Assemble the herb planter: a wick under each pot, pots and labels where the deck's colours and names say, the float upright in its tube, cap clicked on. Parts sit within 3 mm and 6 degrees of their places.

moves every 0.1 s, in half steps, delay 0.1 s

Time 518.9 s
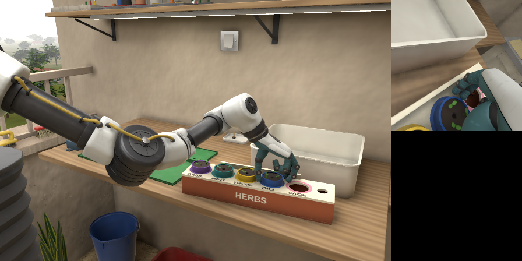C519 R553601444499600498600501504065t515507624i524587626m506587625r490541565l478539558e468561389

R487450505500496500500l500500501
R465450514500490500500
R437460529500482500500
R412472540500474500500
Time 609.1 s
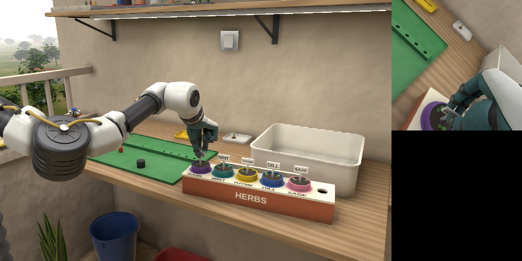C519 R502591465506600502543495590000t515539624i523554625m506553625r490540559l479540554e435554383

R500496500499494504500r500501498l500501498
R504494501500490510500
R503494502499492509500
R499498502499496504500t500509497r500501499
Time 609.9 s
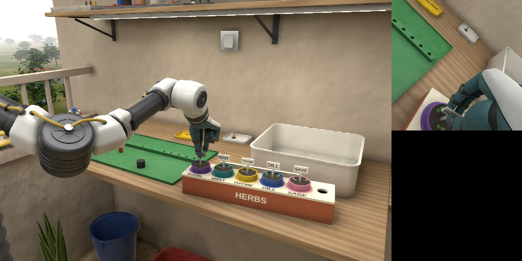C519 R503591465501600502538498592000t515539624i523554625m506554625r490542556l478541551e436554387

Rt500505498i500497499m500497498r499501501l500500501
Rt500504499m500498499r500500502
Ri499498499r500499503l501499502
Rt500504499l501499503
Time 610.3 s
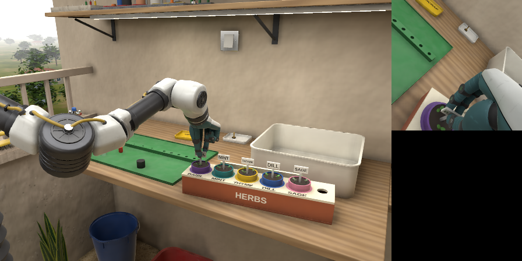C519 R503591465501600502538498592001t515538624i524553625m506554625r490542558l478541552e436554387

Rt500503499i500499500m500498499l500500501
Rt500501500i500499500m500499500r500500499l500500499
Rt500499500i500501500m500501500
Rt500497500i500503500m500503500l500501499
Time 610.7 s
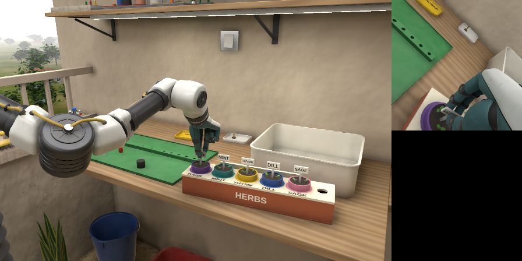C519 R503591465501600502538498592002t515537625i524554626m506554626r490542559l478541553e436554387

Rt500495500i500506500m500505500r500501499
Rt500494500i500506500m500507500r500500502l500500502
Rt500497500m500505500r500499505l500500503
Rr500499504l501498505
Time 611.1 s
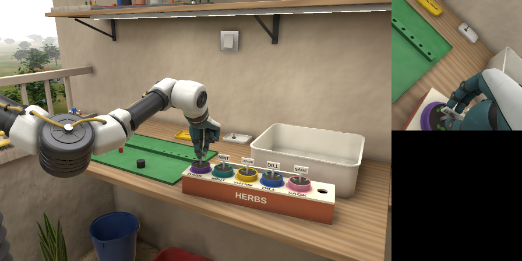C519 R503591465501600502538498592013t515532625i524560626m506560626r490542559l478541554e436554387

Rr500501503l500499503
Rr500500502
Rr500500502l500500502
hold
Rr500500502
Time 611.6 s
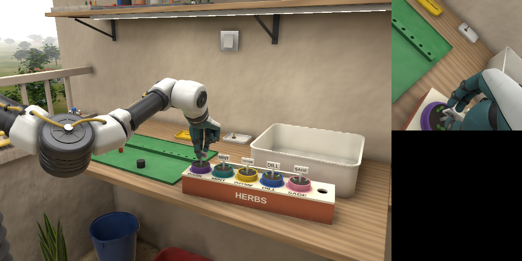C519 R503591465501600502538498592014t515532624i524561626m506562626r490541564l478540558e436554387

Rr500499501l501499501
R497490500r500499501
R496480499
R496474499
R497474498
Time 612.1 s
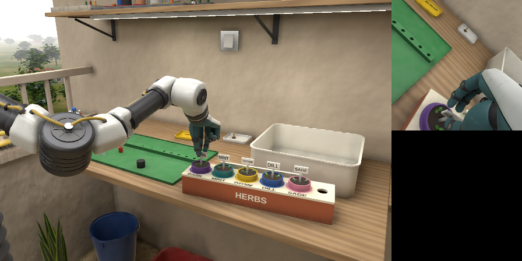C519 R503589465501600502538498592014t515532624i524561626m506562626r490540566l479539560e436553387

R498480499
hold
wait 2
Rt500499500i500503500m500499499
Rt500490502i499514503m499493494
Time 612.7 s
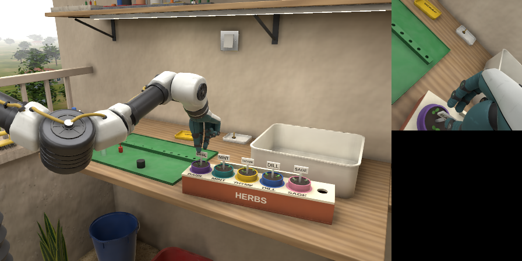C519 R503586465501600502538498592014t515532624i524561626m506562626r490540566l479539560e437552386

Rt500474502i497528502m499482476
Rt500465500i494534499m499483461
Rt500466497i495530496m501490462
Ri494518496m501500475
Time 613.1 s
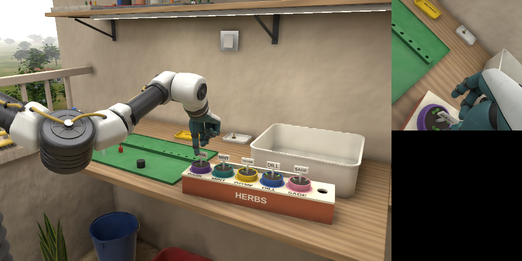C519 R503586465501600502538498592042t515509627i521588628m505544601r490540566l479539560e437552386

Rm501501488
hold
Rm500500498
R487496508t501516501i500489501
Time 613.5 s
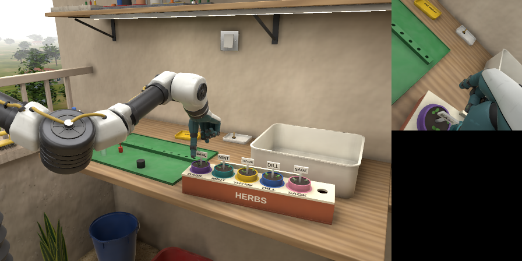C519 R503586465501600502538498592071t515488623i515605624m506543575r490540566l479539560e437552386

R469496520500498500500i500488501
R444498536500494500500t500514501i500487501
R423498553498490499500t500512500i500487500
R406498566498486499500t500514500i500487500
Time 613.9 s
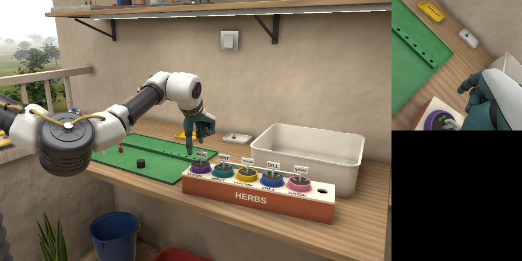C519 R497586468501600502537498593050t515503624i515593625m506543575r490540566l479539560e436554387

R400496571500482500500t500513500i500489500
R400496571500482500500t500510500i500489500
R400498571500480500500t500502500i500496500m500500499
R400498571499480502500t500501500i500496500
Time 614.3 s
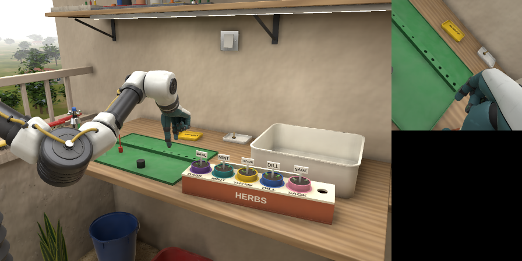C519 R478586482501600502526498597028t515518625i515578625m506543575r490540566l479539560e431565395

R400498571499478502500t500498500i500499500
R400496571498478499500t500504499i500494499r500500499l500500499
R398496570498476499500t500503500i500498500m500500501r500500501l501500500
R398498570499476502500t500504500i500496500m500501500r500500499l500500499
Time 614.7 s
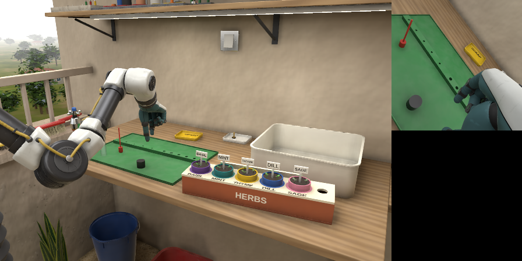C519 R458586496501600501511499599025t515519624i515573625m506543574r490540566l479539559e420576413

R398498570499478502500t500499500i500501500m500500501r500500501l500500501
R401498569500480500500t499500500
R400496571500480500500
R398498570500480500500
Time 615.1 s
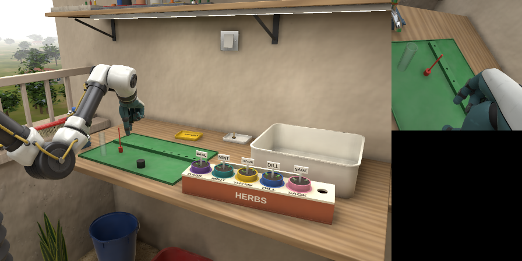C519 R438587511500600500496500600022t515521624i515572625m506543574r490540566l479539560e403581433

R398500570498482499500
R405504565498484499500t501500500
R416508558500488500500
R437514543500492500500
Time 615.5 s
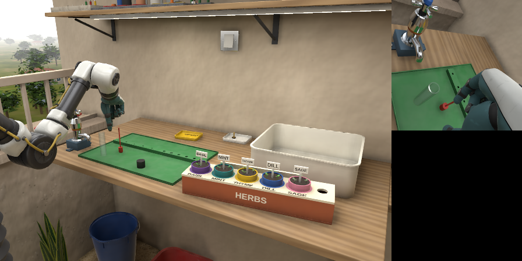C519 R418587525500600500483500599022t515521624i515573625m506543575r490540566l479539560e384580449

R459518527500494500500
R479514512
hold
R496500499
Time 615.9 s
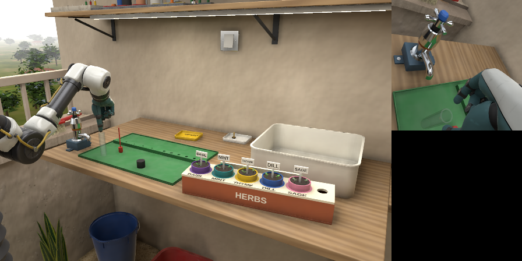C519 R409591532500600499478501598022t515521624i515573625m506543575r490540566l479539560e375579453

hold
hold
R497510500
R498524499
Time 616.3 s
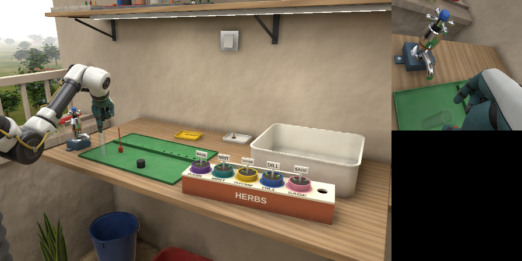C519 R409591532500600500478500598022t515521624i515573625m506543575r490540566l479539560e375579453

R498530499
R497524498t500505500i500497500
R497512500
R498504499i500497500
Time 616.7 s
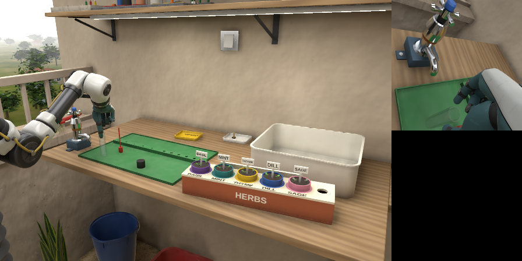C519 R409597532500600500478500598019t515523624i515571625m506543575r490540566l479539560e374581451

Rt500504500i500497500
R497498498t500504500i500497500
Rt500504500i500497500
Rt499504500i499497500
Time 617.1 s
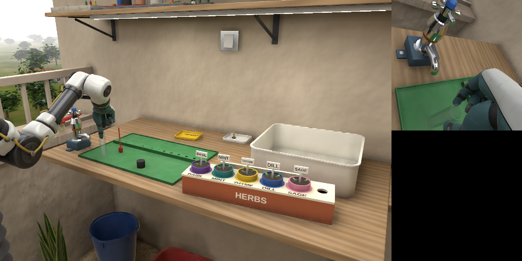C519 R409598532500600500478500598012t516529624i516568625m506543575r490540566l479539560e374581451

Rt499504500i499497500
Rt500499500i500501500
Rt501503499i501496499m500500499r500500499l500500499
Rt501508498i501492498m500500497r500500497l501500497
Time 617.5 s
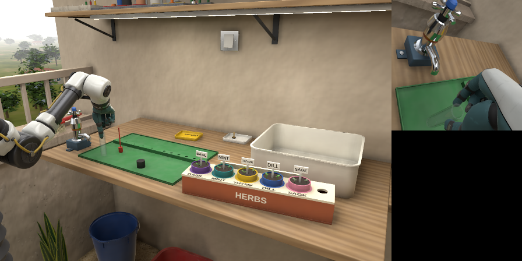C519 R409598532500600500478500598010t515530625i515568625m506543575r490540566l479539560e374581451

Rt501510497i501491498
R498488499i501491498m500500497r500500497l501501497
R500472497500502500500m500500497r500500497l501500497
R509462484500506500500m500500497r500500497
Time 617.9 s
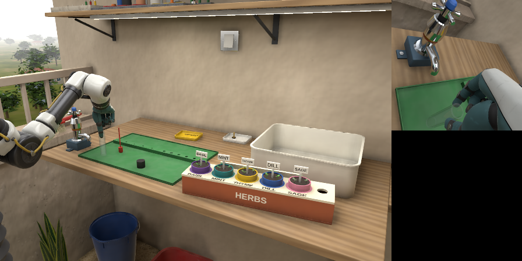C519 R409597532500600500478500598008t515532624i515566625m506543571r490540563l479539557e374581451

R522460462500512500500m500500497r500500497l500500498
R540468437500520500500m500500497r500500497l500500498
R553482420500528500500
R558494411500532500500m500500497r500501497l500501498
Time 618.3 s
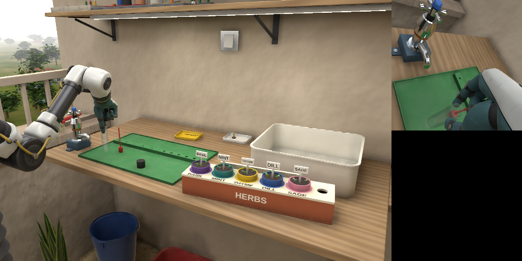C519 R415590523500600500489500599008t515532624i515566625m507544567r490540559l479539554e378582448

R558496409500534500500
R556496412500532500500m500500497
R551498421500526500500
R542498434498520499500m500501498r499501499l500501499
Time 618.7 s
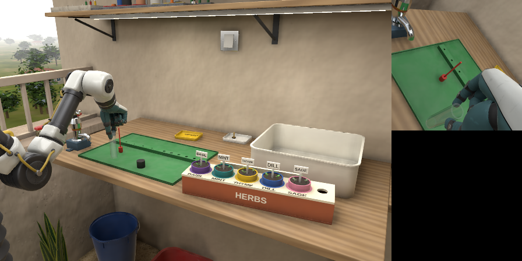C519 R427590505500600500512500599008t515532624i515566625m507544564r491541557l479540552e388589432

R528496454498512499500
R514496473500506500500
Rm500501500r500502499
R498498499
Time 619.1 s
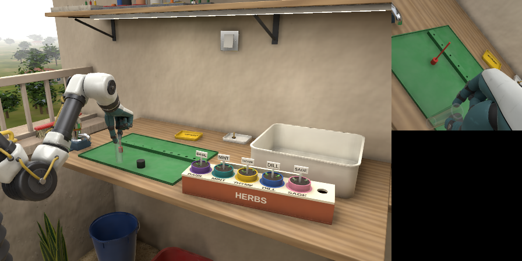C519 R433590497500600500519500598008t515532624i515566625m507545563r490542556l478541551e397589419

hold
hold
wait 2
R498498499
hold
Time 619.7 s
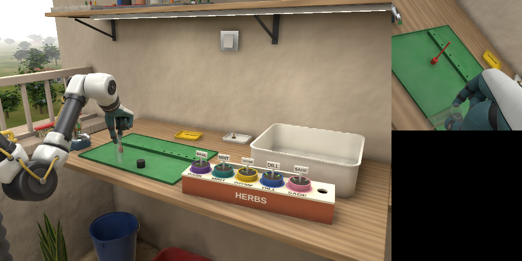C519 R433590497500600500519500598009t515532624i515566625m507545563r490543556l478541551e397589419

hold
hold
B500498501
B499493502
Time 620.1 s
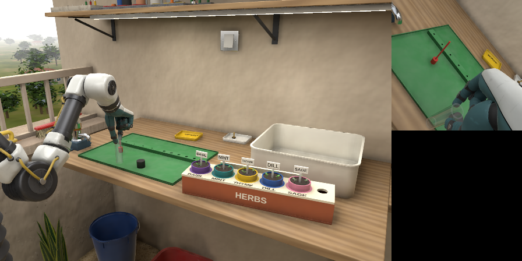C519 R433590497500600500519500598009t515532624i515566625m507545563r490543556l478541551e398589418

B498486505
R502498497 B496478508
B495471510
B495465511
